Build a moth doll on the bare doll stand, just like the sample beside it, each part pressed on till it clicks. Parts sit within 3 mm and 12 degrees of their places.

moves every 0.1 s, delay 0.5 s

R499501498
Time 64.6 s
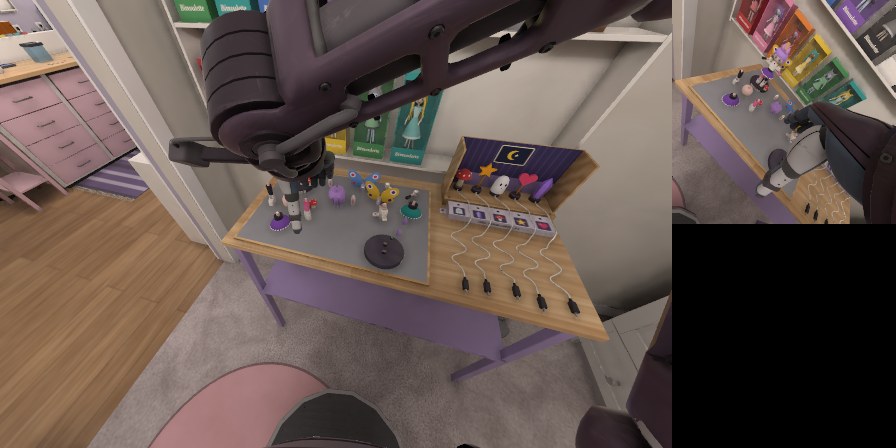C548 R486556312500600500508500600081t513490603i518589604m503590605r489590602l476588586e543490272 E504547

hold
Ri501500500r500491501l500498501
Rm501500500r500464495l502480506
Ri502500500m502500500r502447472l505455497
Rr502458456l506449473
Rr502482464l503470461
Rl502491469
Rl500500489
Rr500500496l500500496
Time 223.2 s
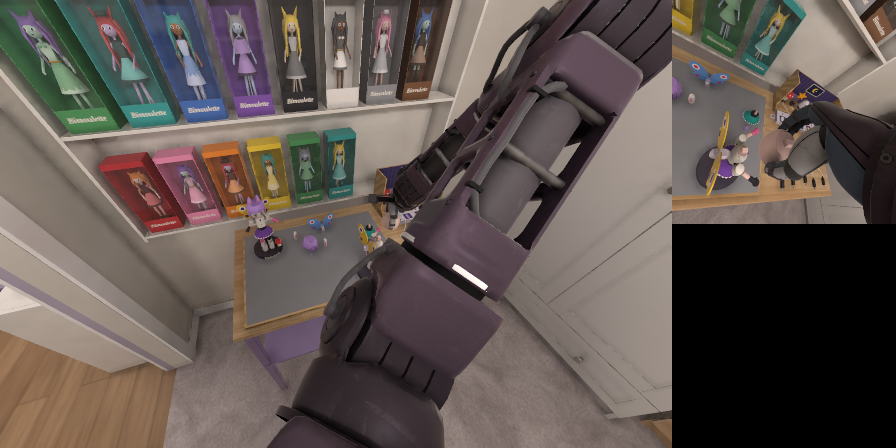C544 R539608366499600500516500599042t512512604i520567605m506567605r491535547l481535543e554509310 E432543

R499501499
hold
hold
hold
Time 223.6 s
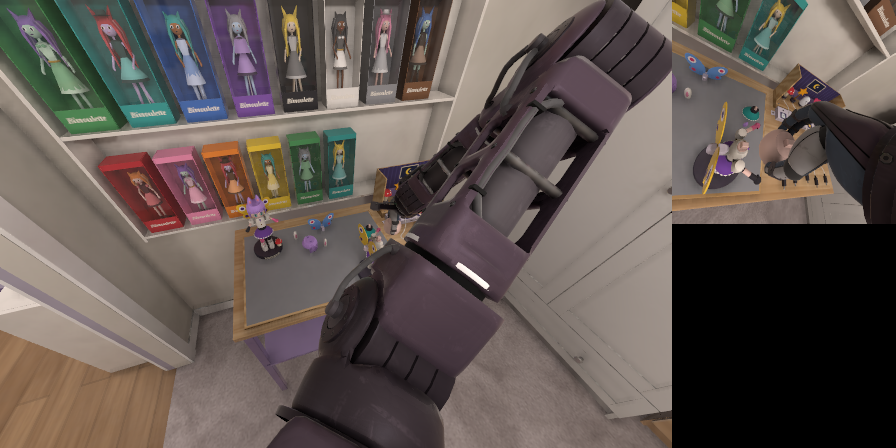C544 R539610366499600500516500599042t512512604i520567605m506567605r491535547l481535543e555511311 E432543

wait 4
R492504500
R485508502e490501510
R482510503
R483510502500499500500
R487509501
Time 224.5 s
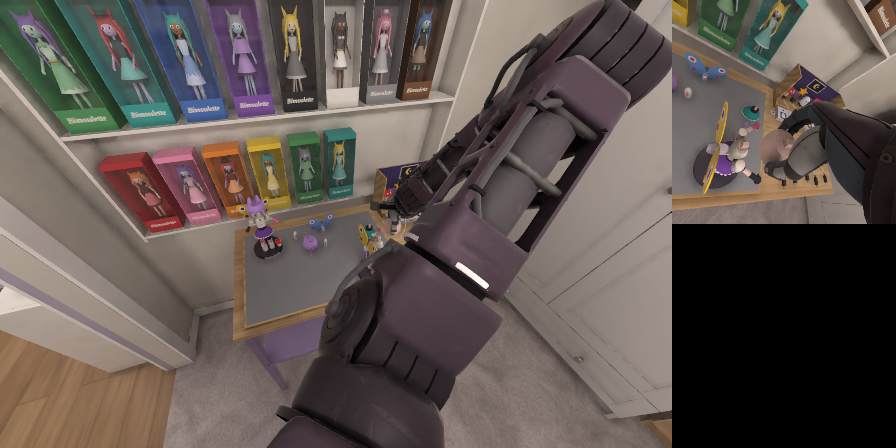C544 R539610366499600500516500599042t512512604i520567605m506567605r491535547l481535543e555512311 E432543

R490509500
R494508500
R497507500
R499507500
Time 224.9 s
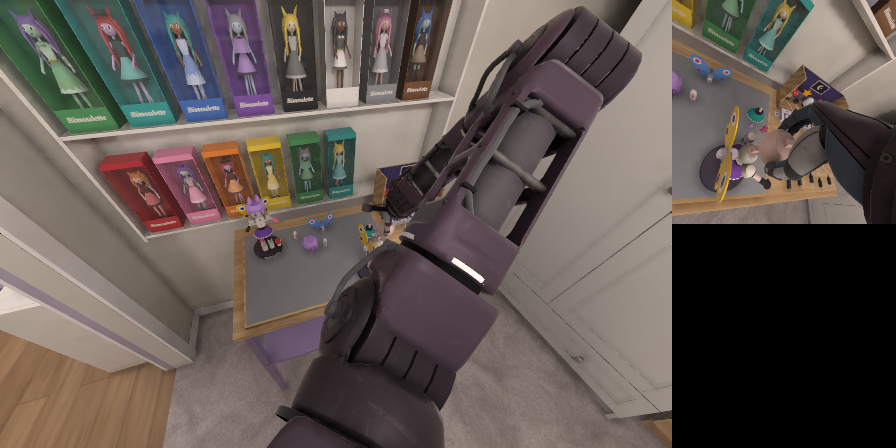C544 R534613367499600500515500599042t512512604i520567605m506567605r491535547l481535543e553514316 E432543

R500508499
Rt502514498r500501500
R499503499
hold
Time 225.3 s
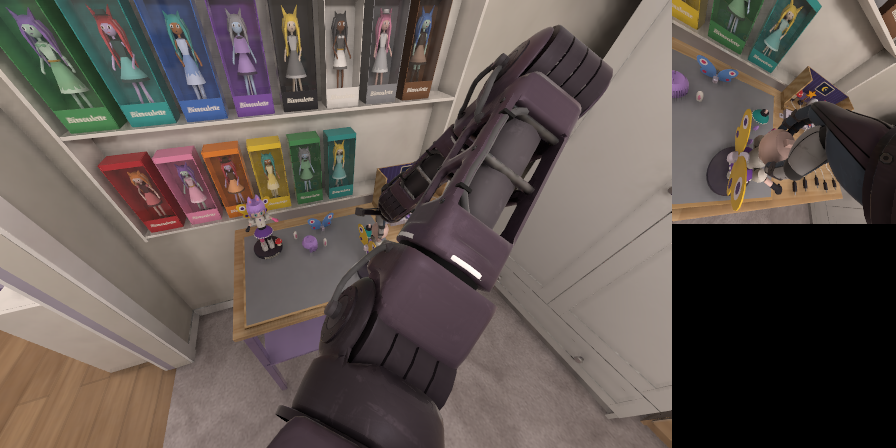C544 R531616368499600500515500599042t512512604i520567605m506567605r491535547l481535543e553517318 E432543

hold
hold
R499504499t502519497i499491499m499491498
R499507499t502520496i499490499m499490498
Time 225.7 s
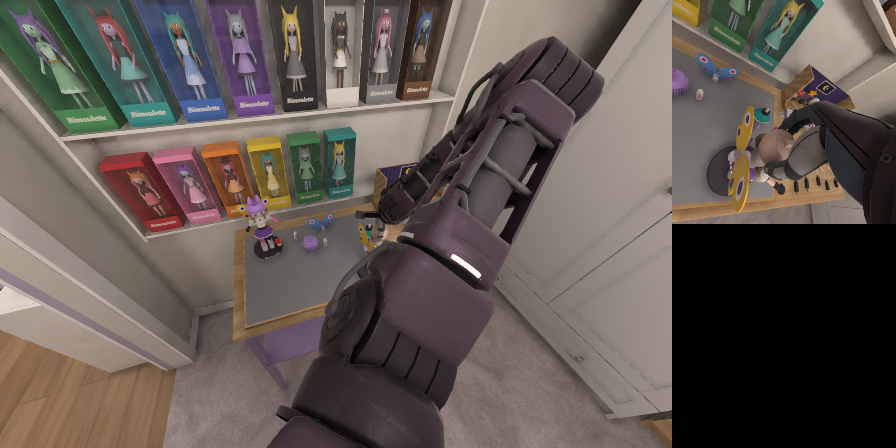C544 R531618368499600500515500599042t513512604i520566605m506567605r491536547l482535543e553518319 E432543

R499509499
R499510499
hold
hold
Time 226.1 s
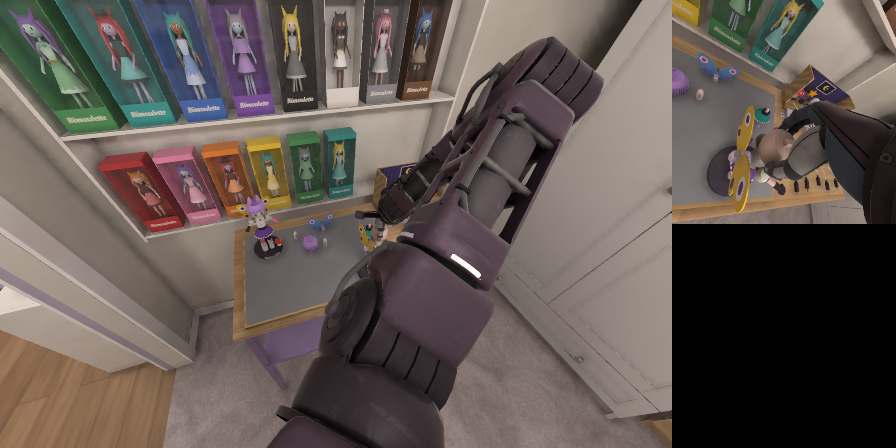C544 R531618368499600500515500599042t513512605i520566605m505567605r491536547l482535543e553518319 E432543

hold
hold
R499504499
R499502499
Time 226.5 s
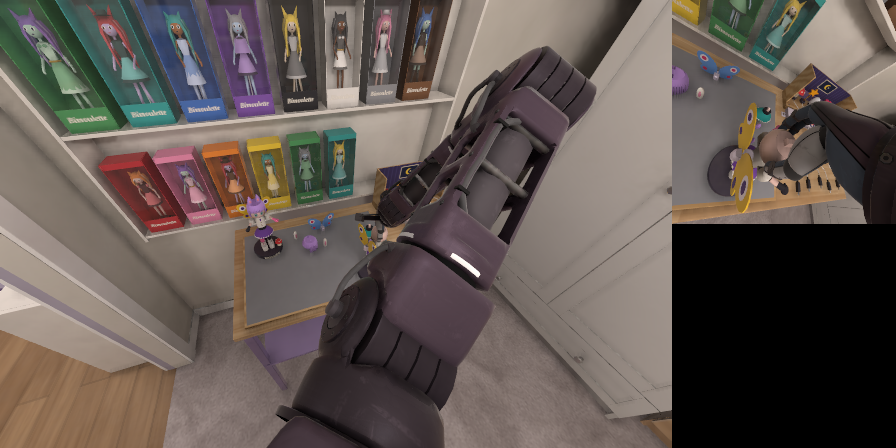C543 R531620368499600501515500599042t513512604i520566605m505567605r491536547l482535543e554520320 E432543

hold
R499502500t501515498i499492499m500493499
R499501499t500505500i500497500m500497500
Rt500499500i500501500m500501500
R499501499t500497500i500503500m500503500
Rt500496500i500505500m500505500
Rt500494500i500506500m500506500r500498502l500499503
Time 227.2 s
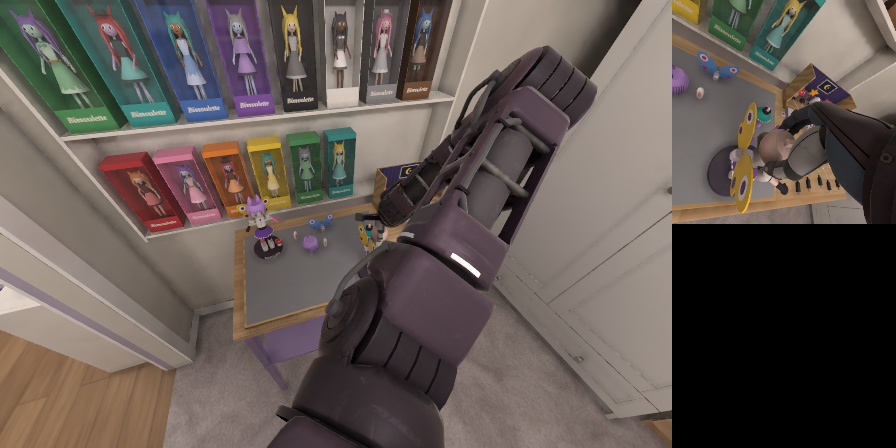C543 R531620368499600500515500599042t513512604i520566605m505567605r491536547l482535543e554520320 E432543

Rt500496500i500504500m500503500r500497503
Rr500500504l501498505
R499494499m501500500r500500503l500500503
R499482499l500500502
R490474499t500490500i500510500m500510500r500500502l500500501
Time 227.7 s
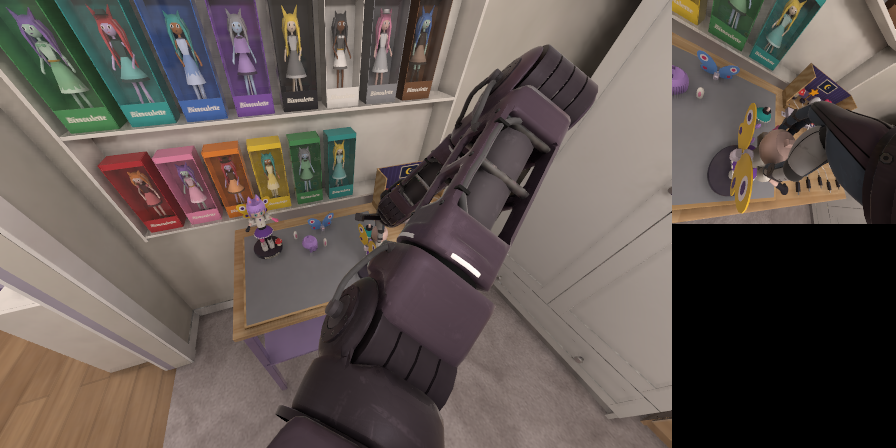C544 R531620368499600500515500599050t513508605i520571605m505571605r491536547l481535543e554520320 E432543

R475474500l501500501
R460483500m500508500r500500502
R451494500l501500501e473492514
R448502500r500500502
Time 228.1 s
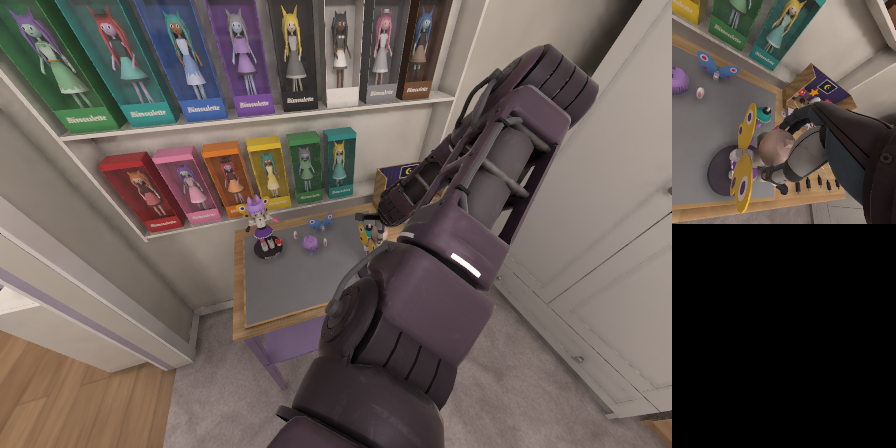C544 R531618368499600500515500599056t513505604i520573605m505573605r491534552l481534548e553517318 E432543

R448506500
R454506500l500499501
R464505499r500499501
R476503499
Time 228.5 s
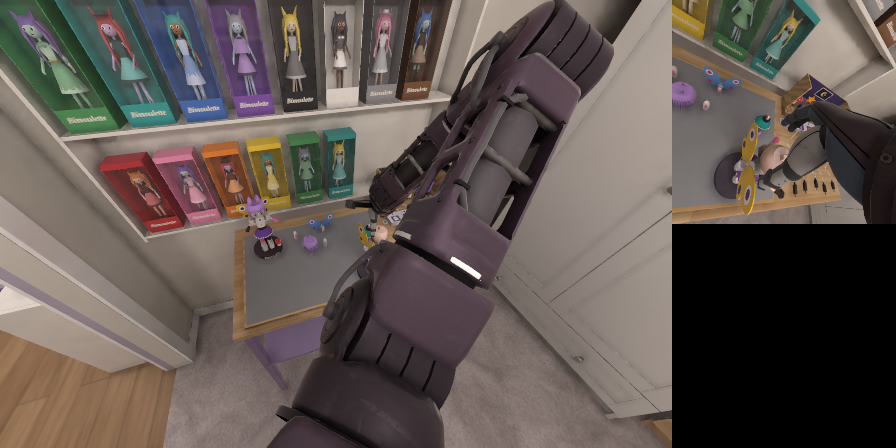C543 R521609368499600500515500599075t513495604i520583605m505583605r491534554l482534549e545511320 E432543

R488502499
hold
hold
hold
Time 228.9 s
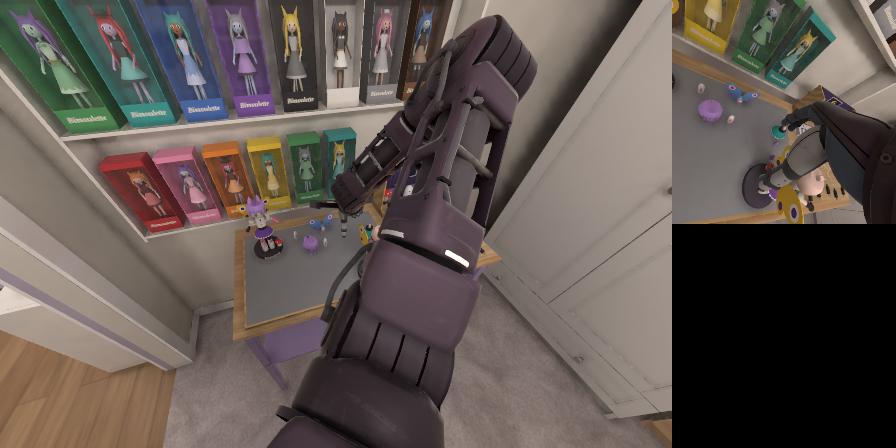C544 R502611368500600500515500599076t513495604i520583605m505584605r491534555l482533550e538517328 E432543

B497495504
B491487511
B484478520
R503502501 B479470527
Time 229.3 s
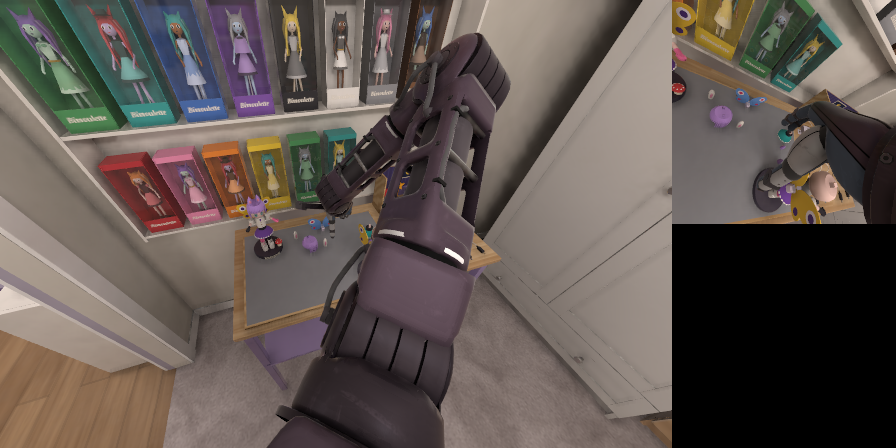C544 R498611368499600500515500599076t513495604i520583605m505584605r492533556l482532550e537518329 E432543

B474461534
B469454540
B466449545
B464446548
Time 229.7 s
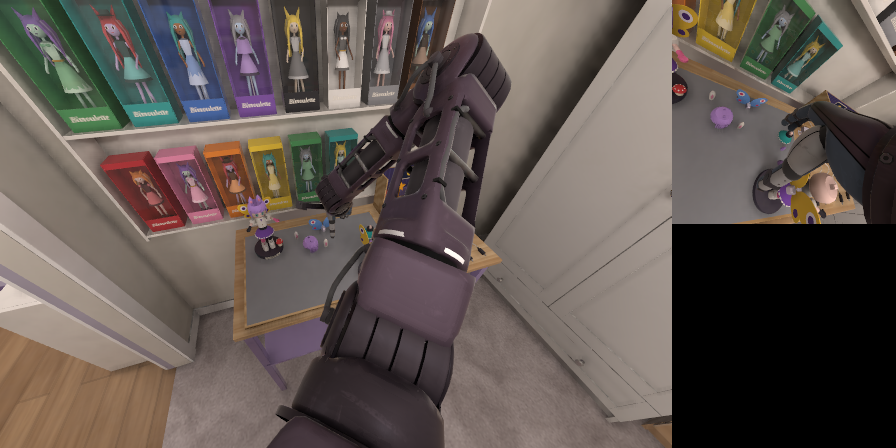C543 R499611369500600500515500599076t513495604i520583605m505584605r492533556l482532550e539518331 E432543

B462443550
B462442550
B463443549
B464446547
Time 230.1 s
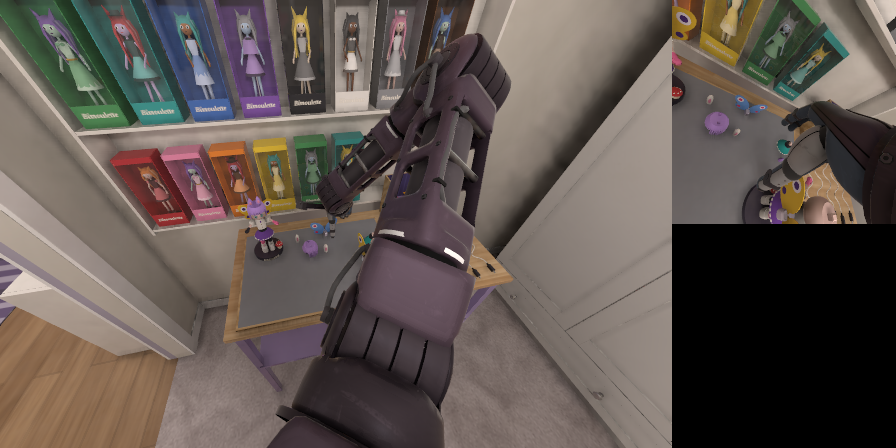C543 R498611369499600500515500599076t513495604i520583605m505584605r492533556l482532550e539518332 E432543

B467450544
B471457541
B476465532
B480472525
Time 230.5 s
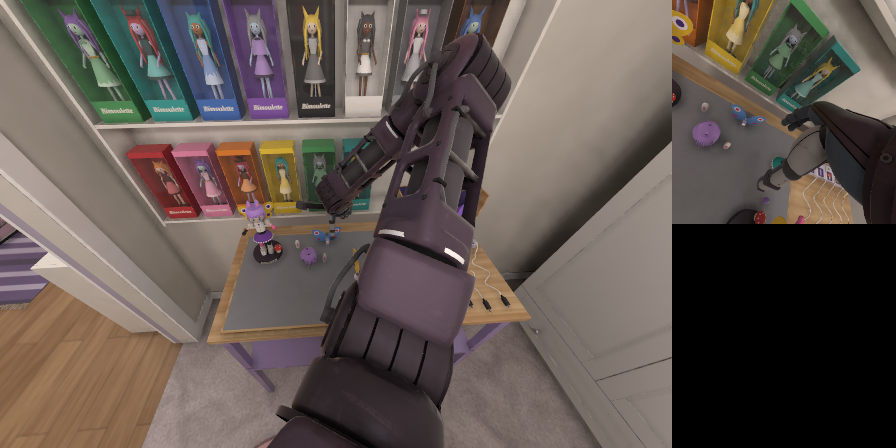C544 R497611368499600500515500599076t513495604i520583605m505584605r492533556l482532550e534518331 E432543

B486481517
B492489509
R493505500
hold
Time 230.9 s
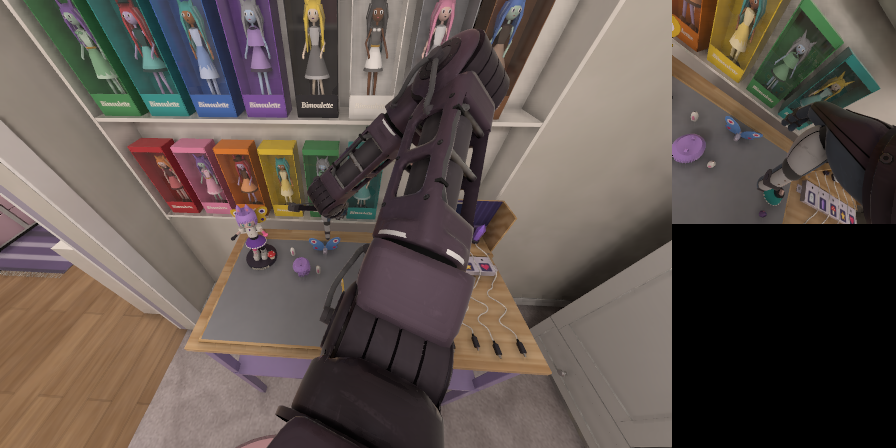C545 R495611361500600500514500599076t513495604i520583605m505584605r492533556l482532550e535514319 E432543

hold
R499502496
hold
hold
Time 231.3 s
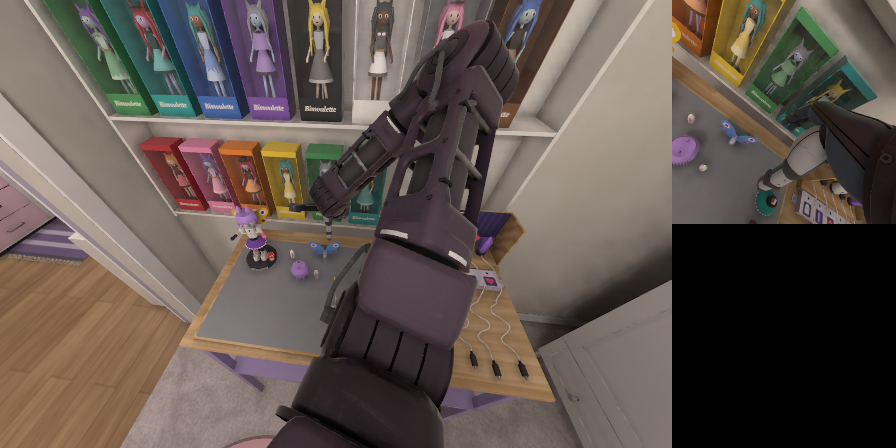C545 R494610361499600501514500599076t513495604i520583605m505584605r492533556l482532550e533514319 E432543

hold
hold
R491503497500499500500
R484508498500497500500
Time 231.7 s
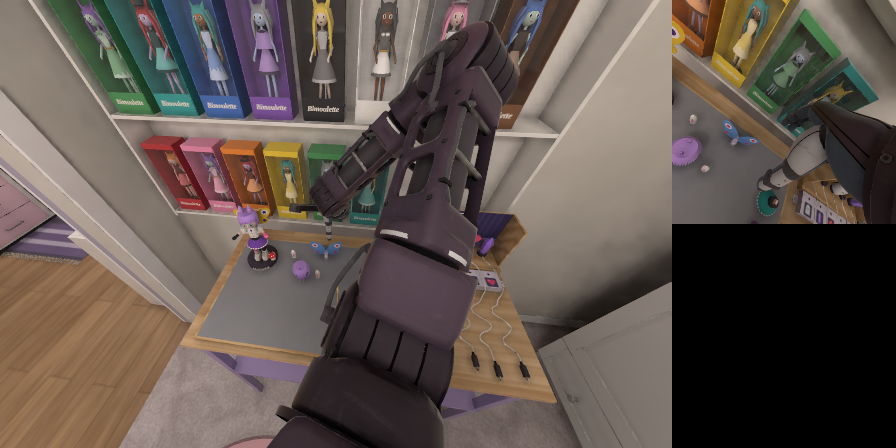C545 R495610361499600501514499599076t513495604i520583605m505584605r492533556l482532550e534515320 E432543

R476522498500494499500
R472535498500493499500
R471544498500492500500
R473545498500491500500
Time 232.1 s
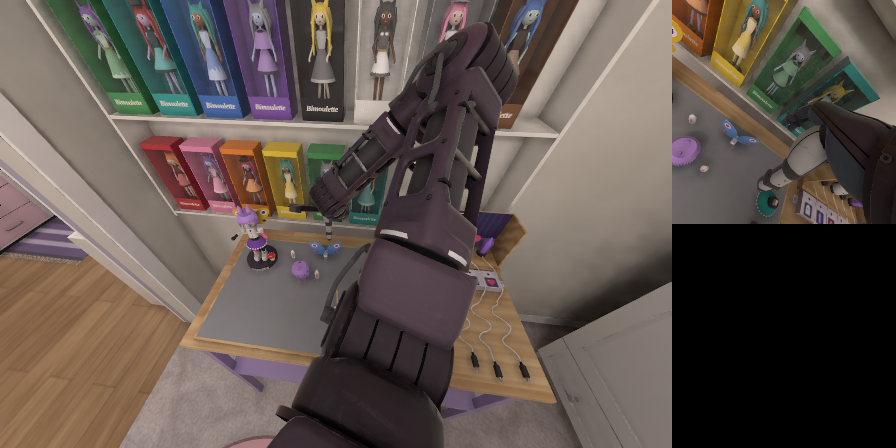C545 R495610361499600501514500599076t513495604i520583605m505584605r492533556l482532550e534515320 E432543

R474546497500491500500
R476546497500491499500
R477547497500491500500
R480545498500492500500
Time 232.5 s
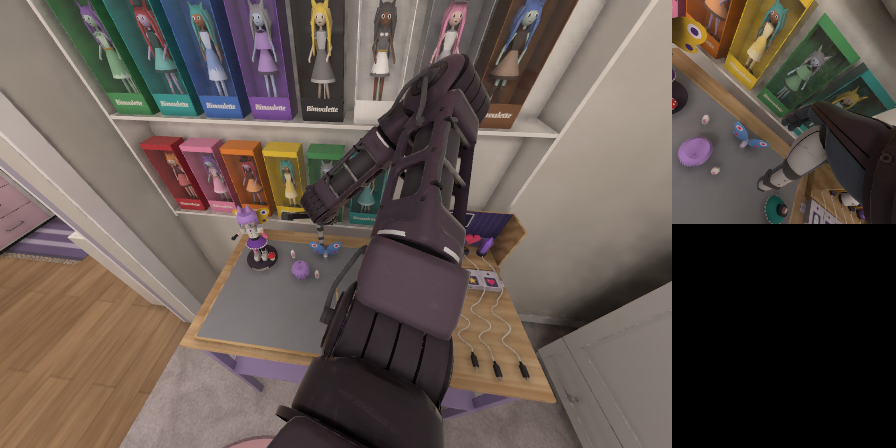C545 R486619361500600501506499600076t513495604i520583605m505584605r492533556l482532550e532530329 E432543

R486538497500494500500
R491529497500496500500
R496516497
R498507497
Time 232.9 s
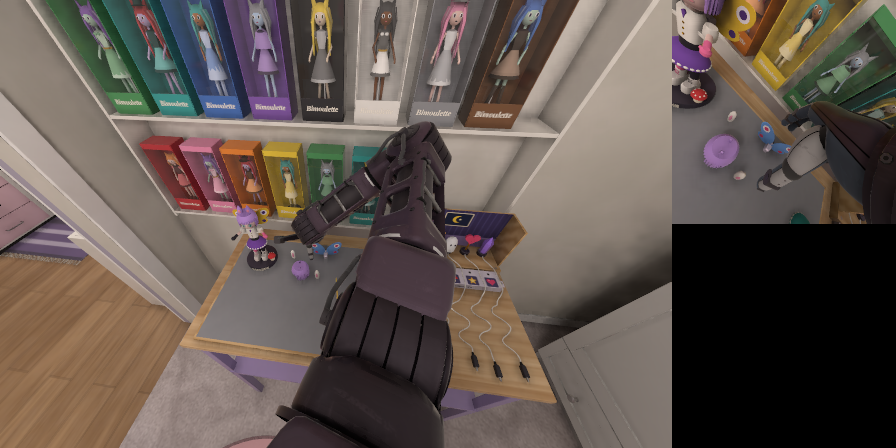C545 R477636361500600501494499600076t513495604i520583605m505584605r492533556l482532550e530553333 E432543

hold
hold
hold
hold
